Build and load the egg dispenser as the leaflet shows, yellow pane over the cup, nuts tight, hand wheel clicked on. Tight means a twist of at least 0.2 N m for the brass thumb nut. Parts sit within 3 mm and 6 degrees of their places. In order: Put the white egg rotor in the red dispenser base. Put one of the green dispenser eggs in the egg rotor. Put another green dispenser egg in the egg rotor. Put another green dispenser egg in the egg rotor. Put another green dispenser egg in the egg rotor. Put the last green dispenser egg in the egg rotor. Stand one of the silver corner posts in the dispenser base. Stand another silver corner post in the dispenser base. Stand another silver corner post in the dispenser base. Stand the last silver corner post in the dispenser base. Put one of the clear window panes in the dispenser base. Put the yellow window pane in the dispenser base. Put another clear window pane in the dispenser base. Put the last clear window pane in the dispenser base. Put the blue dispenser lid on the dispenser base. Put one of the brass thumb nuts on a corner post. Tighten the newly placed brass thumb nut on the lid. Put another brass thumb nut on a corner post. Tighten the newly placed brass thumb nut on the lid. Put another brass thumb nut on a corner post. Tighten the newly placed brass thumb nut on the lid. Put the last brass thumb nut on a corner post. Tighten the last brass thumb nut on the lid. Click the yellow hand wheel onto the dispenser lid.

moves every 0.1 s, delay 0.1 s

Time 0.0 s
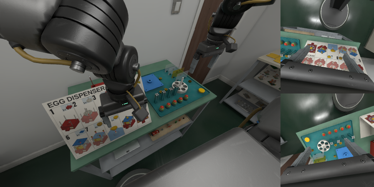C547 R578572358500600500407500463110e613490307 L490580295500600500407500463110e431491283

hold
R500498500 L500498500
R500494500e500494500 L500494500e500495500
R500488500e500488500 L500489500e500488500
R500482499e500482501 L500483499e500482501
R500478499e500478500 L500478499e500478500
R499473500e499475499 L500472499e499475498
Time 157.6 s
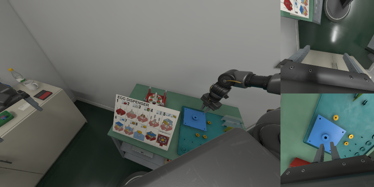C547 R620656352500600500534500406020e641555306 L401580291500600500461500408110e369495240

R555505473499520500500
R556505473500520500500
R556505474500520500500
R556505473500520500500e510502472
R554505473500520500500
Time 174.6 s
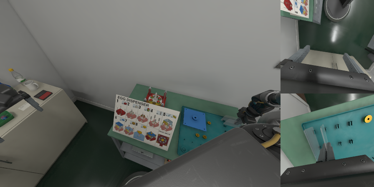C547 R679672337500600500465500406002e643563302 L401580291500600500461500408110e369495240

R489444504500499500500
R475455514499493500500
R460471523499486500500
R449484531499483501500
R447489533499483500500
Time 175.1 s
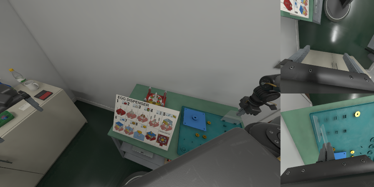C547 R668652343501600500476500403002e648553293 L401580291500600500461500408110e369495241

R446491533500483500500
R445491531500484500500
R445491528500484501500
R444491528500484501500
R444491527500484500500
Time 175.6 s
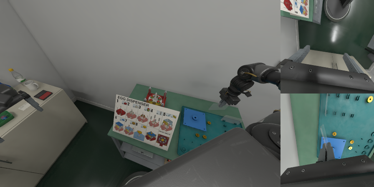C547 R642647358500600500503500400002e644554301 L401580291500600500461500408110e369495240

R444492527500484500500
R443492526500484500500
R442491525500484500500
R443491523500484500500e474499532
R442491522500483501500e471493535
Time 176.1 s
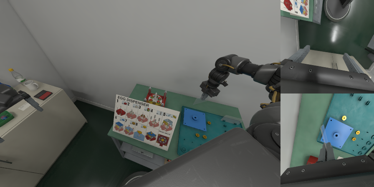C547 R614643371500600500530500405002e635556316 L401580291500600500461500408110e369495240

R443491521500484501500e467487534 Le500500499
R442491521500484500500e464482534
R442491520500484500500e460480533 Le501499500
R441491519500484500500e458481531
R442491517500484500500e456488528
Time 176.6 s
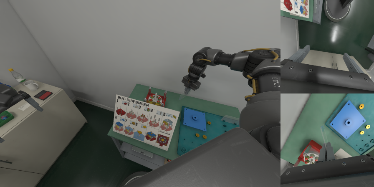C547 R586639382500600500556500417002e618550332 L401580291500600500461500408110e369495240

R441491516500484500500e457490525
R440491516500484500500
R440491515500484500500
R440491514500484500500
R440491513501484500500
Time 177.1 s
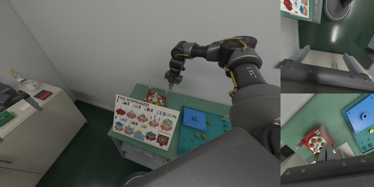C547 R557634390500600499576499435002e595545345 L401580291500600500461500408110e369495240

R439491512501484501500
R439492511501484501500
R441495510500483500500
R446501509500483500500
R460518506500489500500
